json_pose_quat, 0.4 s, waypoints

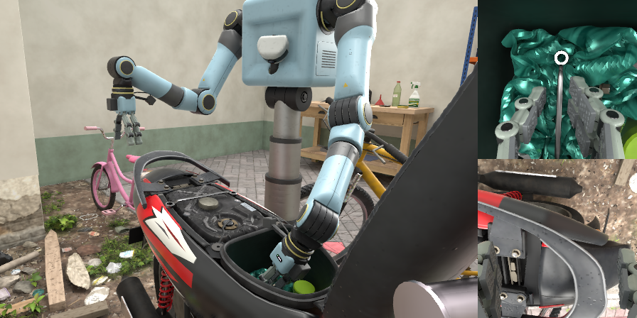R 516 -241 873, 0 0 -100, 0 -100 0, 104. L 444 304 592, 14 -47 -87, -97 9 -20, 24. Camera 946 731 1057, -68 -70 -22, -72 69 3
{"right": {"position": [0.516, -0.241, 0.873], "rotation": [0.000, 1.000, 0.000, -0.001], "gripper": 0.104}, "left": {"position": [0.444, 0.304, 0.592], "rotation": [0.105, 0.632, -0.732, 0.230], "gripper": 0.024}}

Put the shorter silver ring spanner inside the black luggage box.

{"right": {"position": [0.515, -0.241, 0.873]}, "left": {"position": [0.424, 0.326, 0.751], "rotation": [0.104, 0.633, -0.732, 0.229]}}
